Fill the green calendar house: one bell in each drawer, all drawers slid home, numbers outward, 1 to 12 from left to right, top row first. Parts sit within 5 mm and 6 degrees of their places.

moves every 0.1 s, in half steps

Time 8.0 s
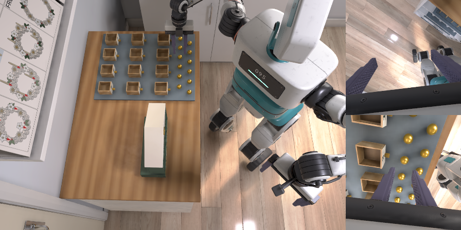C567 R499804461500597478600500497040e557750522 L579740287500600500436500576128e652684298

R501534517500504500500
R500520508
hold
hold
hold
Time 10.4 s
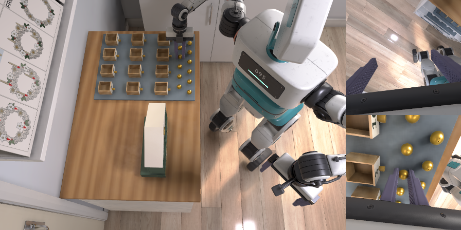C567 R499816462499597478600500497021e559742523 L579740287500600500436500576128e652684298

R497442497e495476503
R488434492
R463452483
R440476471
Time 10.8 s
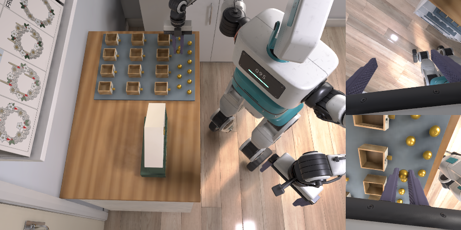C567 R496803461499598478600500497021e553738524 L579740287500600500436500576128e652683298

R420492461e397500496
R411500456e391500486
R407500455e392498476
R407500455
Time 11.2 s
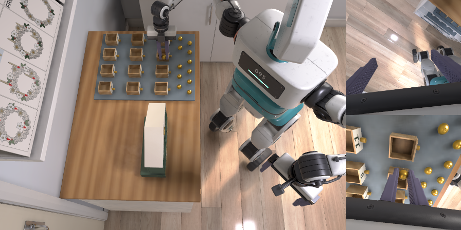C567 R477802451500597478600499497021e529737520 L579740287500600500436500576128e652684298

R409500456
R409500456
R406500457
R406500457
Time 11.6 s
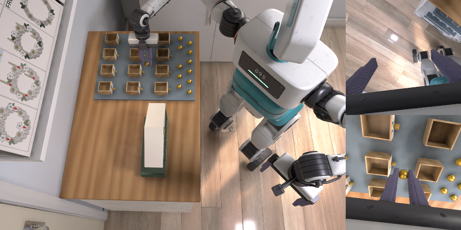C567 R456802441501597478600499497021e508734510 L579740287500600500436500576128e652684298

R408500458
R408500458
R406502457
R406502457
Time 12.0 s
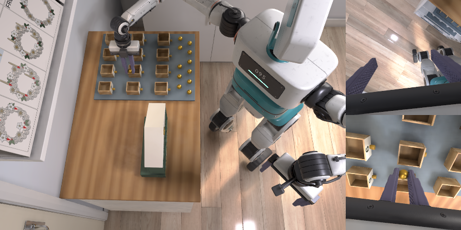C567 R439802433501597478600499497021e492732496 L579740287500600500436500576128e652684298

R406500457e445490419
R408500458e449488412
R408502460
R415504464
